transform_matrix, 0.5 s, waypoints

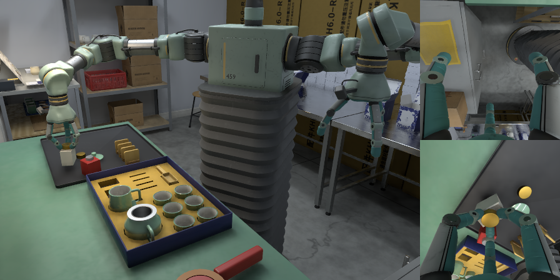R 447 -525 1001, 0 0 -100, -93 36 0, 29, tips 0 -21 147, 19 11 147, -20 12 147. L 375 403 1181, 0 0 -100, 0 -100 0, 142, tips 0 82 147, 71 -41 147, -71 -41 147. Base. Camera 1157 428 1456, -82 -43 -38, -47 88 0
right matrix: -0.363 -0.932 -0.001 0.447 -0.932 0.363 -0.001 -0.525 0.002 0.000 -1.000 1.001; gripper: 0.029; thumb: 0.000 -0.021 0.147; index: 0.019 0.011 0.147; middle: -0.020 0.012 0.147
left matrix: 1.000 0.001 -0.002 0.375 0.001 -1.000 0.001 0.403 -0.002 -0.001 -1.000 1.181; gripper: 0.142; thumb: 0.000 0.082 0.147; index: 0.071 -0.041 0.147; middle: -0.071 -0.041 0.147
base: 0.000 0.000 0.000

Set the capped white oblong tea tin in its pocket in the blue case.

right matrix: -0.368 -0.930 -0.001 0.448 -0.930 0.368 -0.001 -0.526 0.002 0.000 -1.000 1.022; gripper: 0.014; thumb: 0.000 -0.011 0.143; index: 0.008 0.005 0.142; middle: -0.008 0.004 0.141
left matrix: 1.000 0.001 -0.001 0.376 0.001 -1.000 0.001 0.403 -0.001 -0.001 -1.000 1.181
base: 0.001 0.000 0.000
